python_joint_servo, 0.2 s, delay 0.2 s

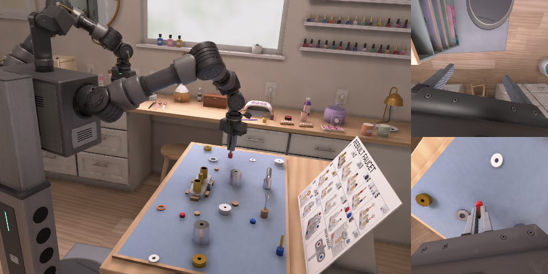R joints -36 127 7 92 -53 27 -53, 457 -593 81, 1 0 -100, -19 -98 0, 7. L joints 147 -10 -132 99 -28 48 -156, 458 -20 218, 0 0 -100, 0 100 0, 110. Torso joints 706. Base. Camera -749 -1034 619, 84 40 -36, 45 -89 6
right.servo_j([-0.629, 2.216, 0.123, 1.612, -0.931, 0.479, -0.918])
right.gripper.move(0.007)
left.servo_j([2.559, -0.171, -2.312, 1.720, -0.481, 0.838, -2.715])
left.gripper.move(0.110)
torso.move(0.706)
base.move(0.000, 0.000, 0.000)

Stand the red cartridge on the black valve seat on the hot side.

right.servo_j([-0.181, 2.101, -0.101, 1.918, -1.100, 0.386, -0.911])
right.gripper.move(0.000)
left.servo_j([2.559, -0.171, -2.313, 1.721, -0.480, 0.837, -2.715])
